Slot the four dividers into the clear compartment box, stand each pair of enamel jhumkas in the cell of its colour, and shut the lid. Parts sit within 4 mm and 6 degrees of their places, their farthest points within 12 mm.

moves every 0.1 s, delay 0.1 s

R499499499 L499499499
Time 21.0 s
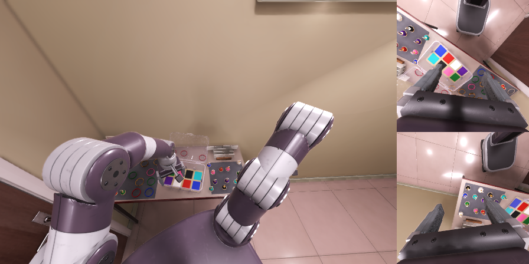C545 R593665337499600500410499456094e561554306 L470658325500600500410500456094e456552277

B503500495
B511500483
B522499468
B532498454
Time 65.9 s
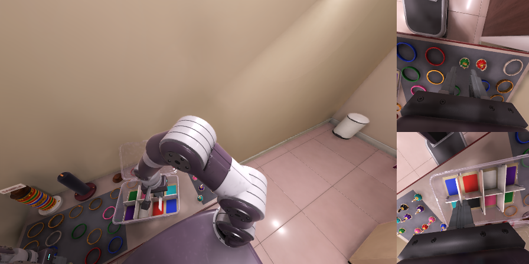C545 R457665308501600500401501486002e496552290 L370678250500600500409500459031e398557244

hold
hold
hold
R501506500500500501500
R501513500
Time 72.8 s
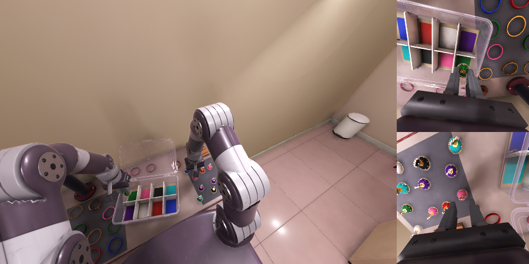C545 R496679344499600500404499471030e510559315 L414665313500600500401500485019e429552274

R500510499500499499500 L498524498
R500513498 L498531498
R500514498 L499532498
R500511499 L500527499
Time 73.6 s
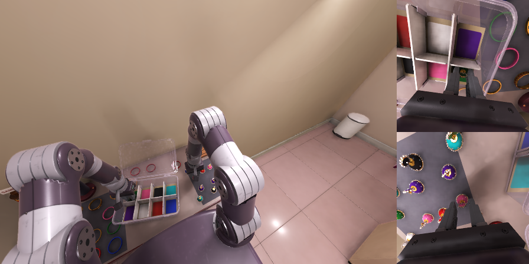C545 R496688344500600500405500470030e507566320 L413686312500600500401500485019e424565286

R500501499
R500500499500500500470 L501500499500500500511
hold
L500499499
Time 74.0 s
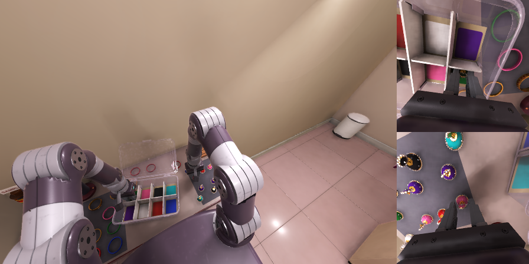C545 R496689344500600500405500470020e507566320 L413687312500600500401500485031e424566287

hold
R501498499 L500498499
R501494499 L500492499
R500489499 L500483499
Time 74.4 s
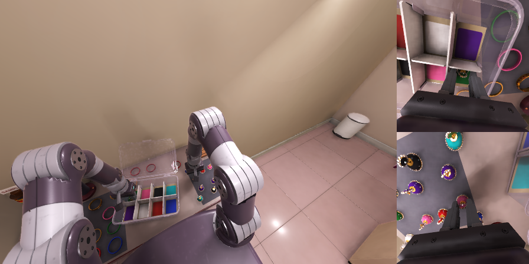C545 R496688343500600500405500470020e508565320 L413686312500600500401500485030e424565285

R500480499 L500470499
R498470498 L499459497
R490464494 L493461488
R481463489500501500500 L484472477500501500500
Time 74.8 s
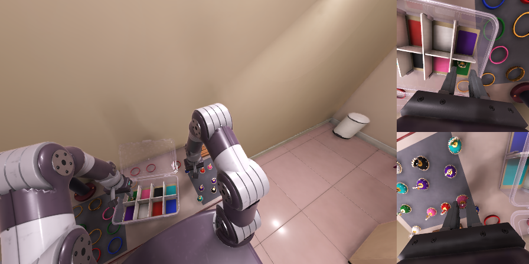C545 R494676343500600501405500470020e509557312 L411671310500600500401500485030e426555276

R469467484499502500500 L473485465
R459475481499503500500 L465495456500501500500
R453482479499503500500 L460499449
R451489477499503500500 L459500445499501500494
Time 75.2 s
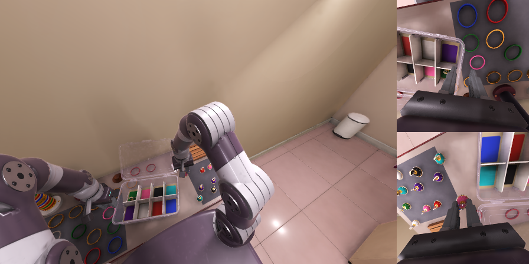C545 R478665336501600500403501474020e506552303 L397667293501600501401501487030e420550264

R450494476500504501500 L459500444499502500500
R450497476500504501500 L458500445
R452499477499503501500 L459500446499501501500
R453501478499503501500 L459500445499502501500
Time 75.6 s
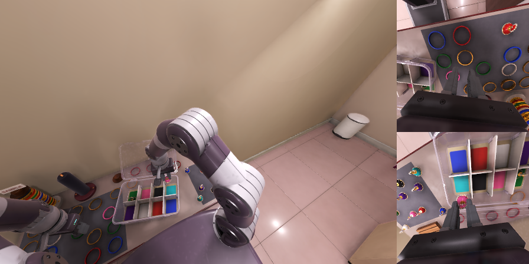C545 R456663326502600500402502479020e495555299 L379667269501600502401501489024e411550252

R457501480500503501500 L461500447
R462501482500503501500 L462500449498501501500
R468501485 L470506458498501501500
R474502487499502501500 L478513468499501501500
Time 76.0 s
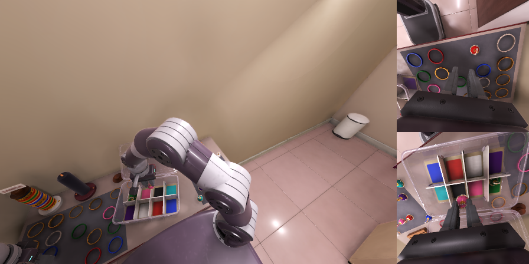C545 R439664319502600500401502483020e485559297 L363668249501600501400501491024e402554242

R480503490 L487519481
R485504492500501500500 L494522490
R490504495500501500500 L498518496
R495502497 L500510499
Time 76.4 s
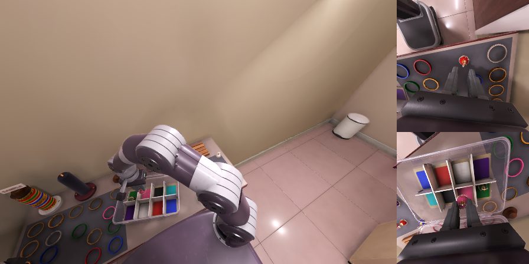C545 R432666316502600500401502485020e481563295 L358677243501600501400501492024e394560239

L502504499
L502501499
hold
hold
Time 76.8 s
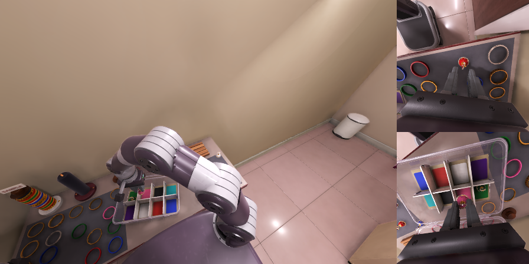C545 R431666315501600500401501485020e480563295 L358678243501600500400501492024e393561239

hold
hold
hold
R502499500
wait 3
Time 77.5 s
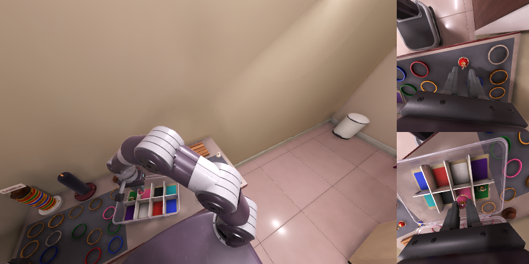C545 R431666315501600500401501485020e480563295 L358678243501600500400501492024e393561239

R501506500 L501501499500502500500
R501515501500500501500 L500505498500504500500
R501525501 L499509497500506500500
R501532500500500501500 L499511497500508501500
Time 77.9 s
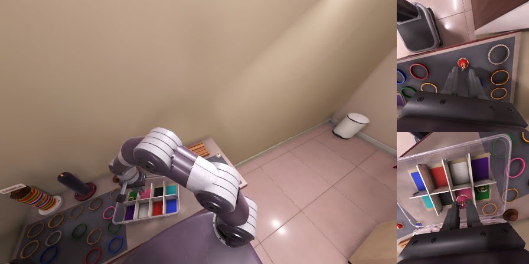C545 R431673316501600500401501485020e477566297 L358681242501600500400501497024e391563239

R500531500 L500512497500506501500
R501527500 L501512498500503500500
R501521500 L501510499
R501516500 L501507500
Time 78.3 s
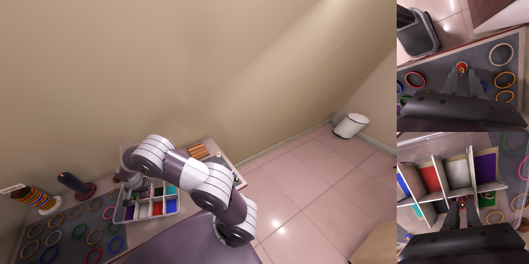C545 R431685316500600500401500485020e473574299 L358687242501600500400501504024e388567239

R502510499 L501504500
R502505499 L502502499
R501502499 L502501499
R501500500500500500511 L501500500500500501476
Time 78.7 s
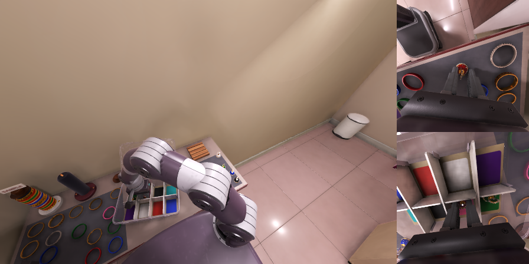C545 R431689316500600500401500485020e472576299 L358688242501600500400501503024e387568239

hold
L501498500500500500500
hold
R501498499 L501498499
R501494499 L501492499
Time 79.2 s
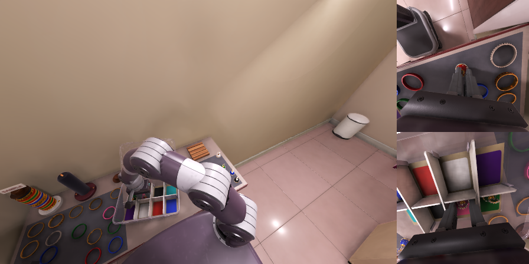C545 R431689316500600500401500485031e472576299 L357688242500600500400500504011e387568239

R502487500 L502483500
R503476500 L505470503500501500500
R505467500500501500500 L511460507500504500500
R513464502500503500500 L523459517500509500500
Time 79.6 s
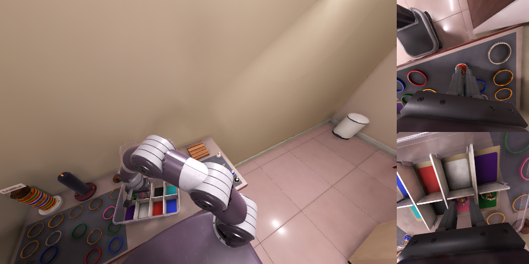C545 R432681316500600500401500486031e476570298 L359679243500600500400500505011e396559239

R523467504500506500500 L534465527500514499500
R534476508500509500500 L542475535500518499500
R544487511500512500500 L546485538501520499500
R551495512500514500500 L548493539501520499500
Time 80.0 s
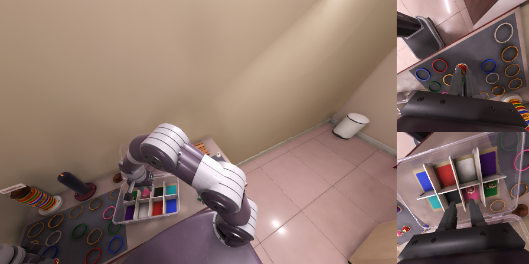C545 R442669319499600500400499496031e488559297 L373665255499600499404499527011e412549246

R553498513500515500500e516493502 L550498539501521499500e523491519
R553500516500516499500e527490507 L551499537501522499500
R551500520500517499494e527493508 L551500535501522499500
R548500525500519499500e525496511 L553500533501522499500
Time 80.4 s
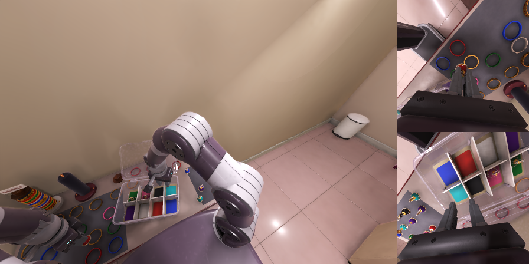C545 R465668325499600500402499520031e500554300 L395665272499600499417500556011e423546253

R543500530500521500500e519497513 L554499531501523499500
R535500536501523500500e514501517 L555499529501524498500
R527500540501524499500e510505520 L556500527500524498500
R516501540500522499500e504509522 L554500524500523499500
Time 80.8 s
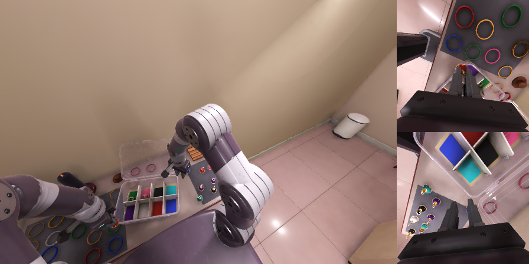C545 R481668339498600500414499550025e507554307 L418665285499600499441500581011e434545258

R508503539500520499500e500511523 L552499521501523498500
R504510531501515500500e496514522 L546499518501520498500
R502518522501511500500e494516521 L540500514500518498500
R501521513501507500500e494515517 L532500511500514498500
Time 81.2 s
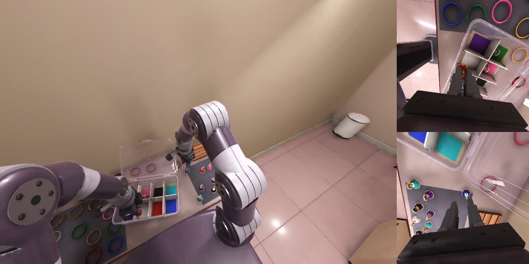C545 R485671354499600500430499571025e506560317 L439664294499600500470500595011e443546262

R500519506501503500500e495513513 L524500508501511499500
R500513502 L517500505500508499500
R500507500 L510499503500504499500
R500503499 L505499501
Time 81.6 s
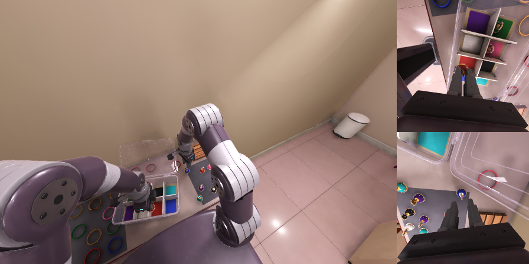C545 R485679357499600500433499574025e504564321 L448664297500600499484501599011e447546264

hold
hold
hold
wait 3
R499499498 L500500499
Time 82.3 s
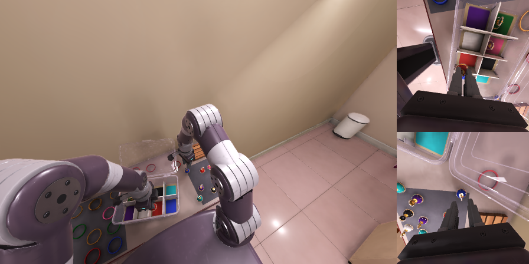C545 R485679357499600500433499574025e504564321 L449664298500600500485500599011e447546264

hold
hold
hold
R500503499 L500506499
R500506499500501499500 L500514499500501500500
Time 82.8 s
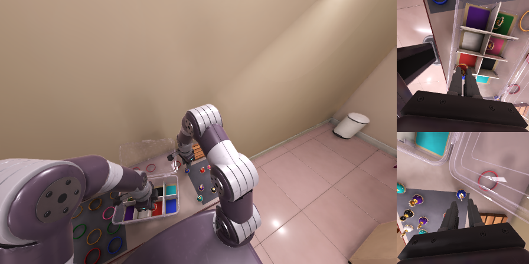C545 R484679356499600500433499574025e504564321 L449665298500600500485500599011e447547265

R499510499 L500524499
R499513499 L500531499
R500513499 L501531498
R500512499 L501527498
